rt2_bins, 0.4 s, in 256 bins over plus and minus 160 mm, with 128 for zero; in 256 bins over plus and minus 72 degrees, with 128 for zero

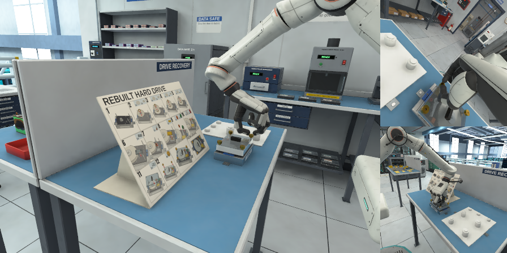R 511 -219 63, -8 1 -100, -95 -29 8, 1, tips 23 50 155, 26 81 158, 9 64 88, -15 62 79, -31 59 72. Base. Camera 341 658 369, 43 -85 -31, -88 -47 4

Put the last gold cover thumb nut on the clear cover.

0 130 129 128 128 128 48 255 128 128 128 128 128 128 128 128 128 128 128 128 128 128 128 128 128 128
